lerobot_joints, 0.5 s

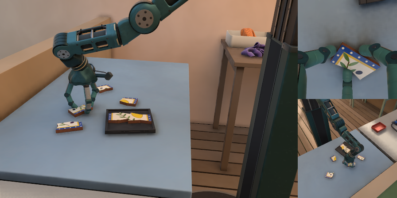R joints -7 43 33 -33 -100 -55, 549 -1 15, 0 0 -100, 45 89 0, 46, tips 0 -30 152, 27 16 152, -27 16 152. Torso joints 693. Base. Camera 229 915 452, 9 -92 -39, -99 -11 3
{"j1.pos": -7.0, "j2.pos": 43.1, "j3.pos": 33.3, "j4.pos": -32.8, "j5.pos": -99.6, "j6.pos": -55.1, "grip.pos": 31, "thumb_x.pos": 0.0, "thumb_y.pos": -30.4, "thumb_z.pos": 152.4, "index_x.pos": 27.4, "index_y.pos": 15.8, "index_z.pos": 152.2, "middle_x.pos": -27.5, "middle_y.pos": 15.8, "middle_z.pos": 152.2, "t1.pos": 693.0, "forward.pos": 0.0, "left.pos": 0.0, "turn_left.pos": 0.0}

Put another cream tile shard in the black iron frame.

{"j1.pos": -7.1, "j2.pos": 42.8, "j3.pos": 33.8, "j4.pos": -32.8, "j5.pos": -99.7, "j6.pos": -55.2, "grip.pos": 16, "thumb_x.pos": 0.0, "thumb_y.pos": -18.6, "thumb_z.pos": 148.6, "index_x.pos": 14.3, "index_y.pos": 8.6, "index_z.pos": 147.8, "middle_x.pos": -14.4, "middle_y.pos": 8.7, "middle_z.pos": 147.8, "t1.pos": 692.9, "forward.pos": 0.0, "left.pos": 0.0, "turn_left.pos": 0.0}
